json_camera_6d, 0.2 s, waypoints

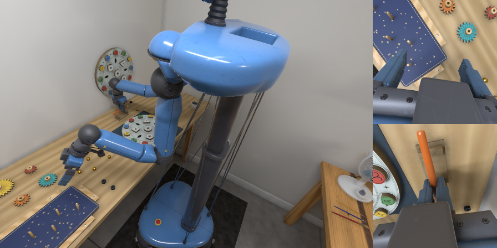R -467 -107 1373, -5 68 73, -87 -40 31, 11. L -493 195 769, -62 71 34, -30 -62 73, 94. Base. Camera 880, 15 -78 -61
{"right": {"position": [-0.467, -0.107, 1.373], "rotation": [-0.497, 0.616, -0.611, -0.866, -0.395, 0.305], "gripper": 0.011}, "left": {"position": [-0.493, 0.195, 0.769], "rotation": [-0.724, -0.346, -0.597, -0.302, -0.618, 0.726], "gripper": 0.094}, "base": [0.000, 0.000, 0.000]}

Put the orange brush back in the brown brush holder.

{"right": {"position": [-0.469, -0.103, 1.377], "rotation": [-0.493, 0.626, -0.604, -0.869, -0.395, 0.299], "gripper": 0.000}, "left": {"position": [-0.492, 0.195, 0.769], "rotation": [-0.724, -0.346, -0.597, -0.302, -0.619, 0.725], "gripper": 0.094}, "base": [0.000, 0.000, 0.000]}
